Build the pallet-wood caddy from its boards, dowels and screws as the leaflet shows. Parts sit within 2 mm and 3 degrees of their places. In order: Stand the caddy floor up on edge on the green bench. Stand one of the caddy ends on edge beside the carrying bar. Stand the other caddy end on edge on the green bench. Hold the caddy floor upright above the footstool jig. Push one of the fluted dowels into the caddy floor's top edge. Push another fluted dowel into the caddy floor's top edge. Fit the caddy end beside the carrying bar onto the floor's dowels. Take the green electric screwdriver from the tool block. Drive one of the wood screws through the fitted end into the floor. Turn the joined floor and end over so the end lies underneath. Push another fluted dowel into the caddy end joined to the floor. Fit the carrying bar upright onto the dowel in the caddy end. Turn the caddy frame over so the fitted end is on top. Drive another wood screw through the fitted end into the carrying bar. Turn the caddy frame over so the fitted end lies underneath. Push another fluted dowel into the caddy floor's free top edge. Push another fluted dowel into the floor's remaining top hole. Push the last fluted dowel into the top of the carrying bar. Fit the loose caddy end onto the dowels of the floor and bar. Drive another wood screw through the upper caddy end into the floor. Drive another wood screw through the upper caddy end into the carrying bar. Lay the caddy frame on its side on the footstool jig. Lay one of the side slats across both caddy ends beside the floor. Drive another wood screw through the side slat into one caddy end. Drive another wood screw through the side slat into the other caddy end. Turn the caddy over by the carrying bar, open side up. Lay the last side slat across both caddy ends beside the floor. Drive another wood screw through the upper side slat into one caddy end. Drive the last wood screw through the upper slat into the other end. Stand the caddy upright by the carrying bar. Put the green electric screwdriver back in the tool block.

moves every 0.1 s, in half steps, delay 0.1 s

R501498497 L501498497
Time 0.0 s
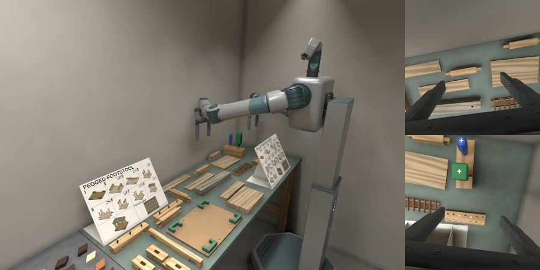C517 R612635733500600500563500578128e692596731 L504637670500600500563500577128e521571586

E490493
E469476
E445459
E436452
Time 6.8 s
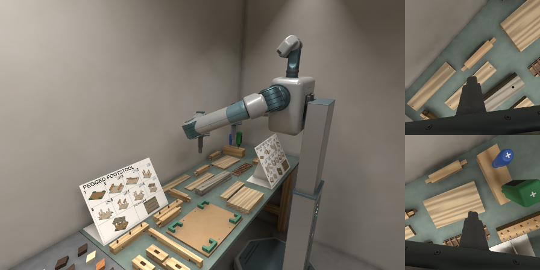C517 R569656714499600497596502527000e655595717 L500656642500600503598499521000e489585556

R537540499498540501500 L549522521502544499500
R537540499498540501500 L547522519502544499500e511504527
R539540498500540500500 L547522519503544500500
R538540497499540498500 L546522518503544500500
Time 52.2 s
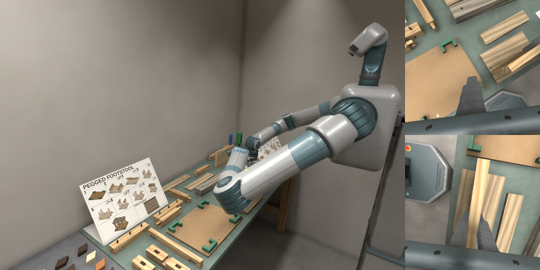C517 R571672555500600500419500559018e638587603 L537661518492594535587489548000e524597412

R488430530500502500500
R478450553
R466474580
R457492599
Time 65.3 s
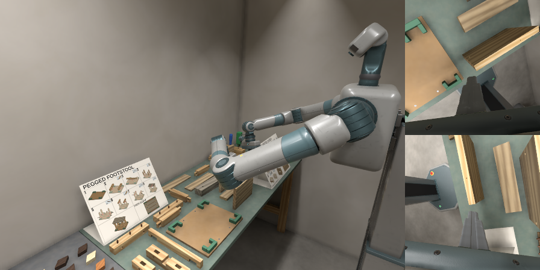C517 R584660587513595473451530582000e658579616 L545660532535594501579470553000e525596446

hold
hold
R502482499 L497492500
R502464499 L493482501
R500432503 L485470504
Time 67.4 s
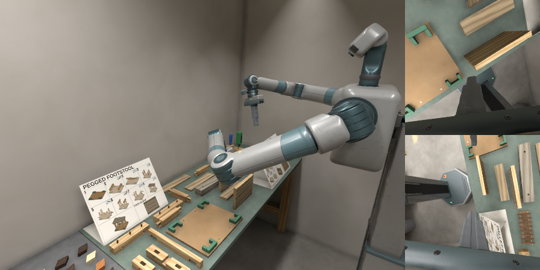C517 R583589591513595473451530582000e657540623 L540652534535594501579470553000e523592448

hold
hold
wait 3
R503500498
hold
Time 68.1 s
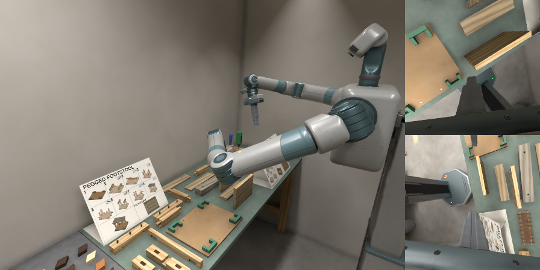C517 R583589591513595473451530582000e657540623 L540652534535594501579470553000e523592448

hold
R502498496
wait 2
B501498500
B505494500
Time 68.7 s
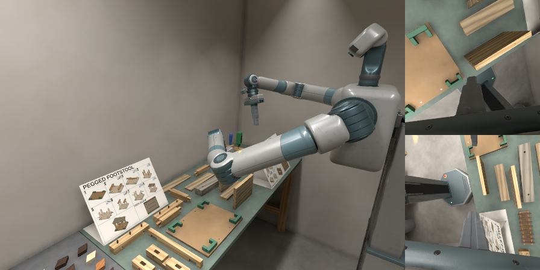C517 R583589591513595473451530582000e657540623 L540652534535594501579470553000e523592448

B510487500
B516480500
B521474500
B525468500
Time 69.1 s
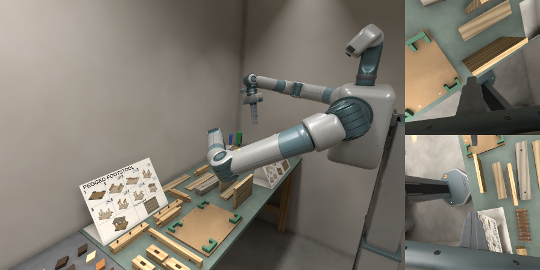C517 R583589600513595473451530582000e656540633 L540652543535594502579469553000e522592458

B529462500
B533457500
B536454500
B539450500
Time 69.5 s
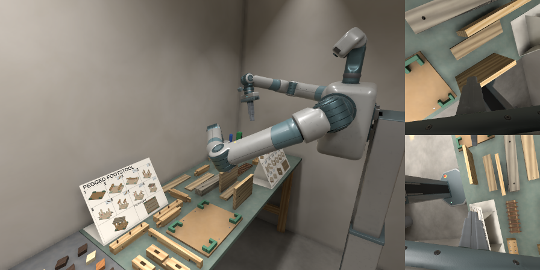C517 R583589623513595473451530582000e657540655 L540652566535594501579469553000e522592481

B541447500
B543445501
B544444501
B544444500
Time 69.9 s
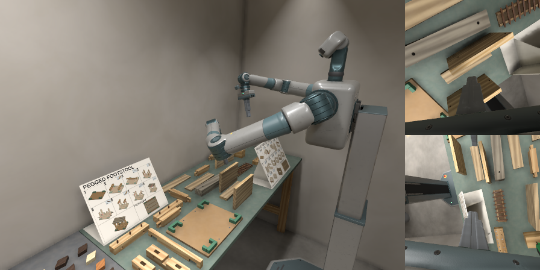C517 R582589653513595473451530582000e656540685 L540652596535594501579470553000e522592510

B543444500
B542446500
B541448500
B538451500
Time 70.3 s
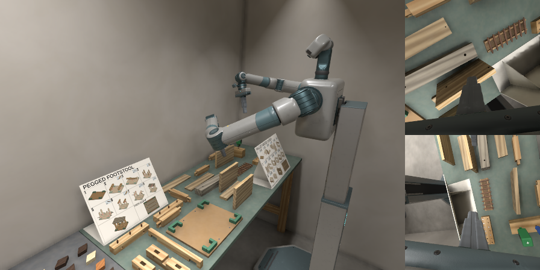C517 R582589680513595473451530582000e656540708 L539652623535594501579470553000e522592533

B535455500
B532459500
B528464500
B524470500
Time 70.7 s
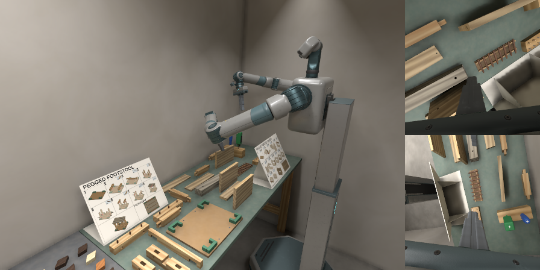C517 R582589704513595472451530582000e656540733 L539652647535594501579470553000e521592558

B519476500
B514482500
B508489500
hold
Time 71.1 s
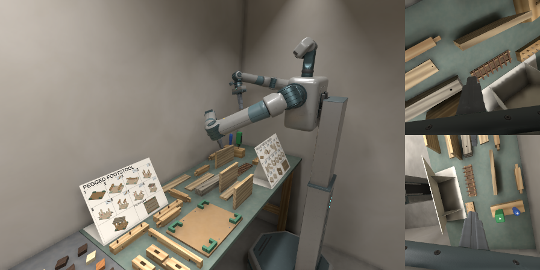C517 R581589717513595472451530581000e655540748 L539652660535594501579470553000e521592573

hold
hold
hold
hold
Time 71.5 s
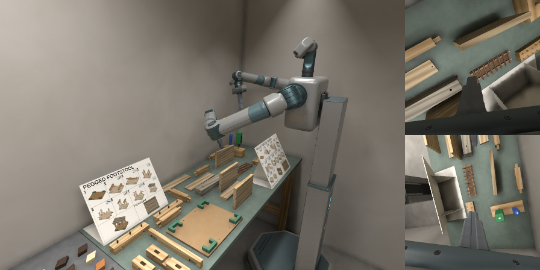C517 R581589715513595473451530582000e655540748 L539652658535594501579470553000e521592573

hold
hold
hold
hold
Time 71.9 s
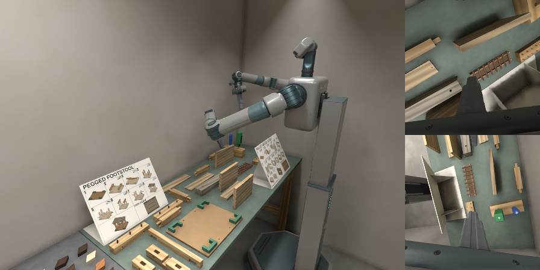C517 R581589717513595473451530582000e655540748 L539652660535594501579470553000e521592573

hold
hold
hold
hold
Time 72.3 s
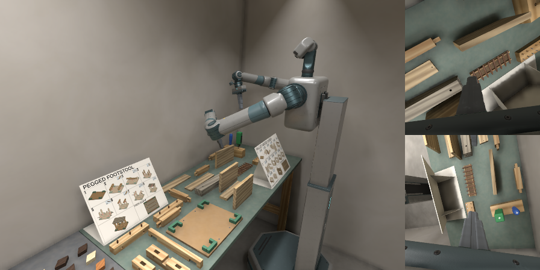C517 R581589716513595473451530582000e655540748 L539652659535594501579470553000e521592573

L503498500498496501540
L504498505498488501540
L504498512497478502537
L506498518495470504500
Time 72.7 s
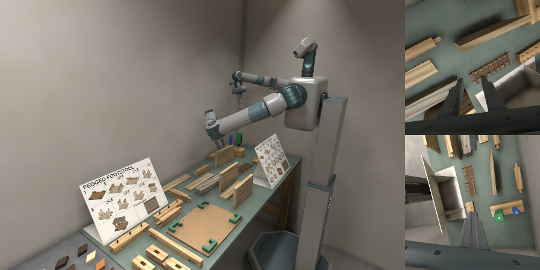C517 R581589716513595473451530582000e655540748 L539652660535594502577470557050e521592573

L508498524494464505500
L510498525492460506500
L510500525492458506500
L508500524492458506500
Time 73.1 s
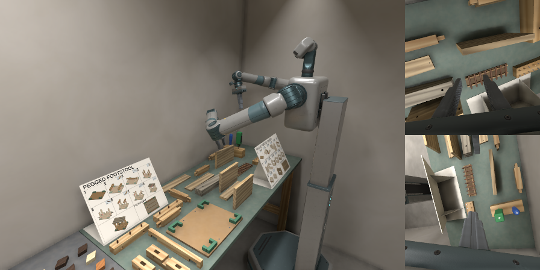C517 R581589716513595473451530582000e655540748 L540652665531595505561476576050e523593576

L507500525494458505500
L508498527494460505500
L508498527495460506500
L508498524493460508500
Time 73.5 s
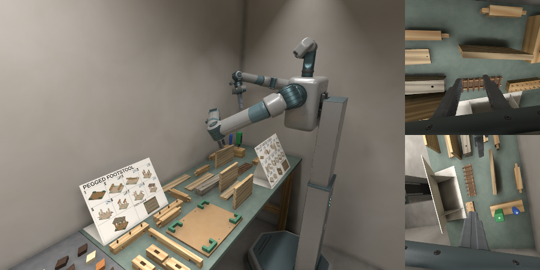C517 R581589716513595473451530582000e655540748 L541653669527596508544481588050e524594578

L508498524492458506500
L508498524492458506500
L507500525494458505500
L507500525494458505500
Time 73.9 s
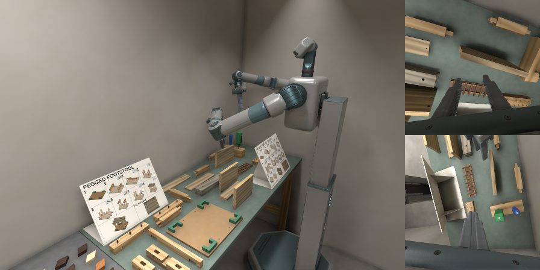C517 R581589716513595473451530582000e655540748 L542653674521597509521487597050e526595582

L507500522492458506500
L507498522492458506500e513498533
L508498524492460506500e514496535
L508498524492460506500
